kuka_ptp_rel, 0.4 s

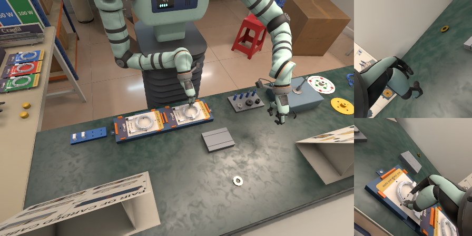R joints 4 4 -55 111 6 -104 86, 298 13 62, 0 0 -100, 100 1 0, 10, tips 13 24 104, 13 54 105, 6 38 53. L joints 28 52 -36 95 52 -67 60, 516 305 107, 0 0 -100, -100 0 0, 12, tips 14 -22 91, 14 -57 92, 5 -37 62. Torso joints 339. Base. Camera 832 -222 723, -56 18 -81, 28 96 2

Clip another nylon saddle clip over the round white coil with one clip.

R: PTP_REL {A1 -0.15, A2 0.34, A3 0.08, A4 0.29, A5 0.04, A6 0.14, A7 -0.11}
R: GRIP(0.0)
L: GRIP(12.5)
